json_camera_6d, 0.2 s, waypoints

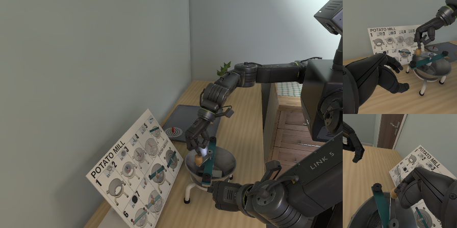R 92 131 708, 17 96 24, -92 24 -30, 0, tips 18 37 67, 15 38 104, 5 37 63, -8 34 56, -19 32 50. L 151 207 573, 27 37 89, 94 11 -33, 37, tips 12 -15 104, 20 -64 105, 5 -64 106, -8 -34 56, -18 -32 50. Base. Camera 1498, -7 -88 -47
{"right": {"position": [0.092, 0.131, 0.708], "rotation": [0.347, 0.171, -0.922, -0.923, 0.238, -0.303], "gripper": 0.000, "thumb": [0.018, 0.037, 0.067], "index": [0.015, 0.038, 0.104], "middle": [0.005, 0.037, 0.063], "ring": [-0.008, 0.034, 0.056], "little": [-0.019, 0.032, 0.050]}, "left": {"position": [0.151, 0.207, 0.573], "rotation": [0.216, -0.921, 0.323, 0.939, 0.105, -0.327], "gripper": 0.037, "thumb": [0.012, -0.015, 0.104], "index": [0.020, -0.064, 0.105], "middle": [0.005, -0.064, 0.106], "ring": [-0.008, -0.034, 0.056], "little": [-0.018, -0.032, 0.050]}, "base": [0.000, 0.000, 0.000]}

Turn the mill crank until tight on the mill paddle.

{"right": {"position": [0.068, 0.116, 0.750], "rotation": [0.345, 0.175, -0.922, -0.924, 0.239, -0.300], "gripper": 0.000, "thumb": [0.019, 0.038, 0.068], "index": [0.014, 0.042, 0.105], "middle": [0.005, 0.036, 0.063], "ring": [-0.009, 0.034, 0.055], "little": [-0.018, 0.032, 0.051]}, "left": {"position": [0.151, 0.207, 0.573], "rotation": [0.216, -0.921, 0.324, 0.939, 0.105, -0.327], "gripper": 0.037, "thumb": [0.012, -0.015, 0.104], "index": [0.020, -0.063, 0.106], "middle": [0.005, -0.064, 0.106], "ring": [-0.008, -0.034, 0.056], "little": [-0.018, -0.032, 0.049]}, "base": [0.000, 0.000, 0.000]}
